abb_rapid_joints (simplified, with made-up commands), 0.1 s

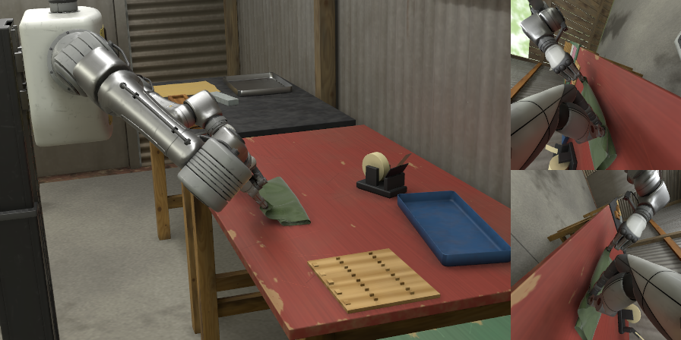R joints 37 58 -82 134 3 -45 10, 471 -103 51, 55 -4 -83, 7 100 0, 0, tips 17 44 133, 19 58 134, 7 49 68, -11 47 60. L joints 25 54 -62 134 25 -45 -21, 484 107 51, 56 -4 -83, 7 100 0, 0, tips 17 -41 135, 18 -56 136, 7 -49 68, -11 -46 60. Torso joints 751. Base. Camera 49 -1749 680, 23 92 -31, 97 -25 -4
T_ROB_R: MoveAbsJ [37.0,58.1,-81.8,133.6,3.2,-44.5,9.8], v10, fine, tool0;
T_ROB_R: g_MoveTo 0.0;
T_ROB_R: Set_thumb [17.5,43.5,133.3];
T_ROB_R: Set_index [18.8,57.7,134.3];
T_ROB_R: Set_middle [7.3,48.6,67.7];
T_ROB_R: Set_ring [-10.7,46.7,60.3];
T_ROB_L: MoveAbsJ [24.7,54.1,-61.9,133.6,25.3,-45.4,-21.3], v10, fine, tool0;
T_ROB_L: g_MoveTo 0.0;
T_ROB_L: Set_thumb [16.9,-41.5,135.3];
T_ROB_L: Set_index [18.1,-56.3,135.9];
T_ROB_L: Set_middle [7.2,-48.7,67.7];
T_ROB_L: Set_ring [-10.8,-46.3,60.0];
Set_torso [751.0];
Set_base [0.0,0.0,0.0];

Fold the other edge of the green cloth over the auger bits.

T_ROB_R: MoveAbsJ [32.2,56.6,-81.3,132.3,-4.0,-44.6,9.4], v200, fine, tool0;
T_ROB_R: Set_thumb [20.5,71.9,120.0];
T_ROB_R: Set_index [22.9,31.1,120.1];
T_ROB_R: Set_middle [7.3,48.4,67.9];
T_ROB_R: Set_ring [-10.7,46.0,60.7];
T_ROB_L: MoveAbsJ [20.0,52.8,-61.8,132.7,18.8,-43.2,-22.5], v200, fine, tool0;
T_ROB_L: Set_thumb [21.9,-78.1,117.9];
T_ROB_L: Set_index [24.9,-22.1,117.3];
T_ROB_L: Set_middle [7.2,-48.3,67.9];
T_ROB_L: Set_ring [-10.8,-46.2,60.3];
Set_base [0.1,-0.1,0.0];
